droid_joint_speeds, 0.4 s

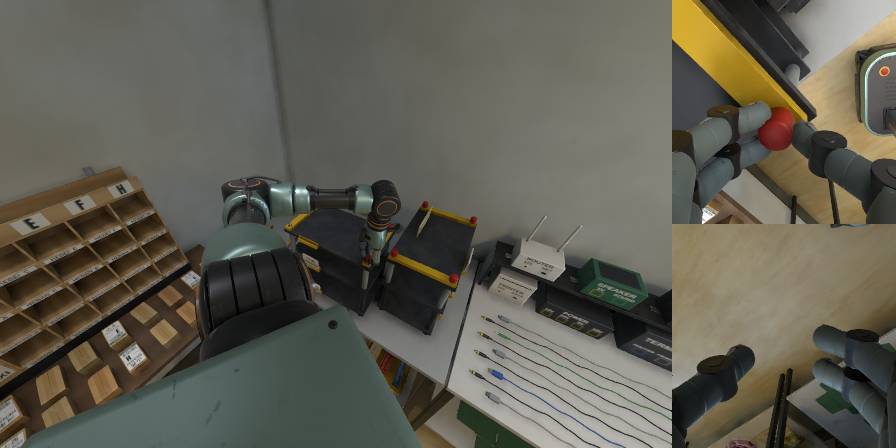R joints -40 12 130 0 -85 -70, 227 -301 951, 9 -15 -98, 21 97 -13, 36, tips 0 -27 145, 12 26 147, -12 26 147. L joints -8 77 113 70 -92 100, 388 480 1144, -2 10 -99, -22 -97 -9, 11, tips 0 12 144, 12 -16 147, -12 -15 146. Torso joints 924. Base. Head 65 40. Camera 88 79 1695, 32 69 -64, 91 -42 0

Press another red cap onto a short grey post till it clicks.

[0.00, 0.00, 0.00, 0.00, 0.00, 0.00, 0.71, 0.000, 0.000, 0.000, 0.000, 0.000, 0.000, 0.000, 0.000, 0.000, 0.00, 0.00, 0.00, 0.00, 0.00, 0.00, 0.74, 0.000, 0.052, 0.010, 0.000, -0.044, 0.005, 0.000, -0.045, 0.005, 0.000, 0.000, 0.000, 0.000, 0.00, 0.00]
